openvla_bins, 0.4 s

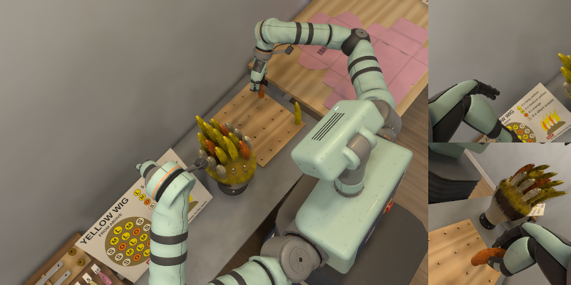R 163 -204 1237, 15 37 92, -51 82 -25, 12, tips 13 28 103, 20 53 105, 4 52 105. L -125 90 817, 12 41 91, 79 52 -34, 81, tips 13 10 103, 18 -89 104, 3 -90 105. Base. Camera 1302, -12 -41 -91

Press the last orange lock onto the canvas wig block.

106 151 59 129 136 140 0 128 128 128 128 128 128 128 128 128 128 128 128 128 128 128 255 128 128 128 128 128 128 128 128 128 128 128 128
